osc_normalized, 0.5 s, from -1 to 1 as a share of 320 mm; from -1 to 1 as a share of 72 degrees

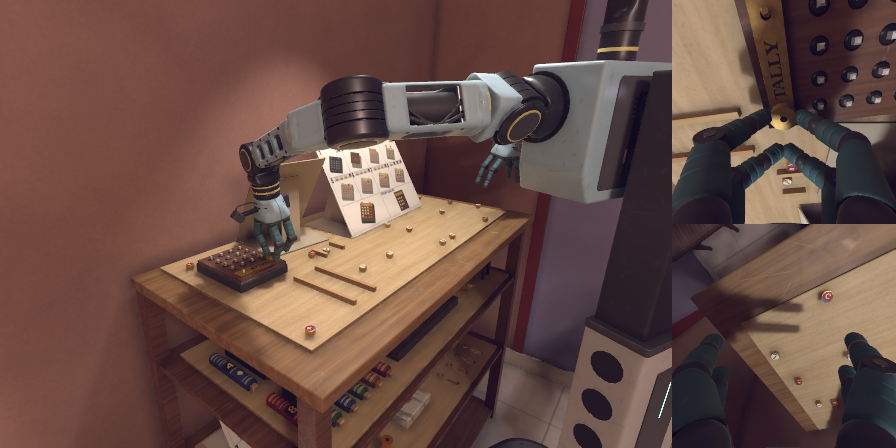R 487 -227 135, 15 0 -99, 0 100 0, 112, tips 19 -66 131, 19 66 131, -19 66 131, -19 -66 131. L 386 554 66, 4 -13 -99, 96 28 0, 20, tips 18 17 131, 19 -19 131, -19 -6 127, -19 6 127. Base. Camera -430 790 418, 86 -40 -33, -43 -90 0

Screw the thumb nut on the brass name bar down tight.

[0.000, 0.000, 0.000, 0.000, 0.000, 0.000, -1.00, 0.000, 0.000, 0.000, 0.000, 0.000, 0.000, 0.000, 0.000, 0.000, 0.000, 0.000, 0.000, -0.048, 0.023, 0.000, 0.002, 0.006, -0.820, 0.92, 0.000, 0.007, 0.005, 0.000, -0.015, 0.007, 0.000, -0.015, 0.008, 0.000, 0.010, 0.006, 0.000, 0.000, 0.000]
